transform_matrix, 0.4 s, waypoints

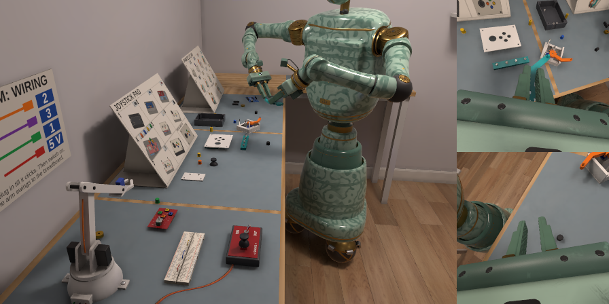R 321 -223 890, 12 70 -70, 99 -16 1, 20. L 572 58 980, 21 -72 -66, -96 -28 0, 10. Base. Camera 1524 950 1372, -57 -70 -43, -77 64 -1
right matrix: 0.108 0.987 0.118 0.321 0.697 -0.160 0.699 -0.223 0.709 0.007 -0.705 0.890; gripper: 0.020
left matrix: 0.185 -0.959 0.214 0.572 -0.637 -0.283 -0.717 0.058 0.749 -0.003 -0.663 0.980; gripper: 0.010
base: 0.000 0.000 0.000

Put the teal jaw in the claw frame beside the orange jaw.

right matrix: 0.109 0.987 0.117 0.321 0.697 -0.160 0.699 -0.223 0.709 0.006 -0.705 0.890
left matrix: 0.186 -0.959 0.213 0.573 -0.637 -0.283 -0.717 0.058 0.748 -0.002 -0.663 0.979; gripper: 0.000
base: 0.045 0.027 -0.130
